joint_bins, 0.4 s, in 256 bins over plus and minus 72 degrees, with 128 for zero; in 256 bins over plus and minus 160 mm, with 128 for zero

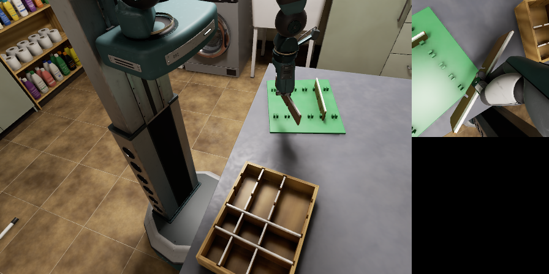R joints -36 45 128 11 90, 323 236 143, -39 46 -80, 45 -66 -60, 0, tips 37 74 98, 20 54 125, 5 40 64. Torso joints 876. Base. Camera 557 -426 671, -45 51 -73, 82 56 -11

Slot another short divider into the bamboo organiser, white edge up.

162 127 134 120 67 0 128 128 128 128 128 128 128 128 128 128 128 128 128
